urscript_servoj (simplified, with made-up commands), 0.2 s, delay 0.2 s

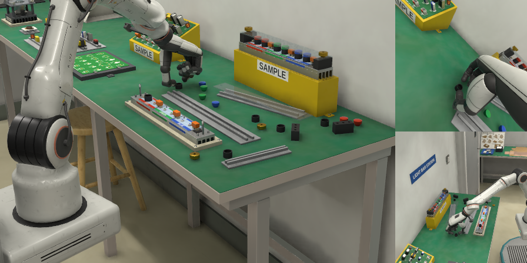R joints -24 27 90 -37 35 34, 732 260 12, 2 0 -100, 100 2 2, 17, tips 24 40 154, 24 94 156, 9 62 105, -14 57 94, -30 55 84. Torso joints 334. Base. Camera -604 -1176 688, 64 66 -39, 71 -71 -3
servoj([-0.4145, 0.4757, 1.5627, -0.6429, 0.6045, 0.5910])
rq_move(223)
set_thumb([0.024, 0.040, 0.154])
set_index([0.024, 0.094, 0.156])
set_middle([0.009, 0.062, 0.105])
set_ring([-0.014, 0.057, 0.094])
set_little([-0.030, 0.055, 0.084])
set_torso([0.334])
set_base([0.000, 0.000, 0.0000])

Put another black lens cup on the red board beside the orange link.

servoj([-0.4156, 0.4886, 1.5761, -0.6607, 0.5769, 0.6273])
rq_move(237)
set_thumb([0.024, 0.047, 0.154])
set_index([0.024, 0.090, 0.156])
set_little([-0.030, 0.056, 0.083])
